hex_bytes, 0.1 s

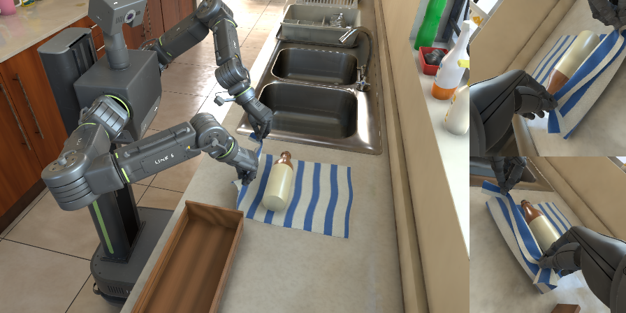R 17 628 703, -8 99 13, 97 5 23, 0, tips 12 37 105, 17 42 105, 3 44 107, -11 38 102, -23 40 92. L 70 628 873, 3 100 -1, -85 4 52, 0, tips 12 -41 104, 19 -39 105, 3 -41 107, -10 -38 103, -23 -39 92. Base. Camera 723, 0 63 78, 100 0 0

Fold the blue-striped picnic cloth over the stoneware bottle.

79A8E07B782981B858FEC8008008008008008008008008008008008008008008007C37057EB8307EA7B9FFF800800800800800800800800800800800800800800800800800800
